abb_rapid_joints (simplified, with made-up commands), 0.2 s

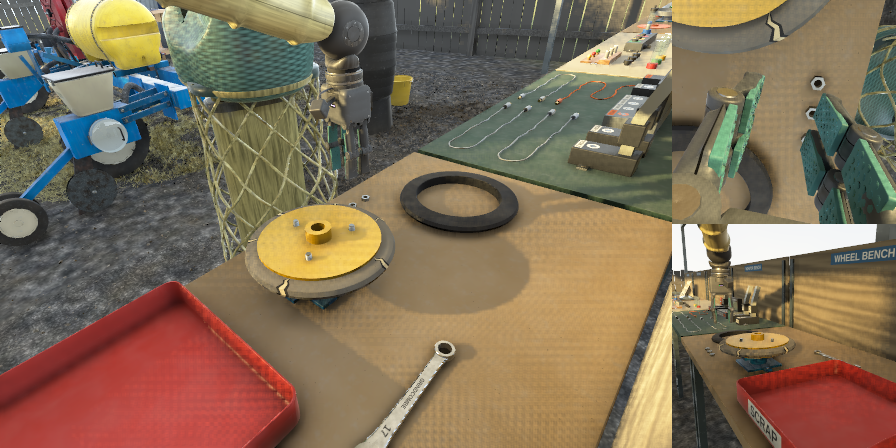R joints 98 27 65 119 -94 -68 -8, 576 16 144, 0 0 -100, -99 -16 0, 41. Torso joints 796. Base. Camera 1199 -282 462, -77 32 -55, 42 90 -7
MoveAbsJ [98.3,27.1,65.2,118.8,-93.6,-67.9,-8.3], v10, fine, tool0;
g_MoveTo 40.7;
Set_torso [795.6];
Set_base [0.0,0.0,0.0];

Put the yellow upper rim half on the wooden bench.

MoveAbsJ [98.7,30.8,64.5,115.9,-92.5,-67.8,-9.1], v300, fine, tool0;
g_MoveTo 43.2;
Set_base [-0.1,0.0,0.0];
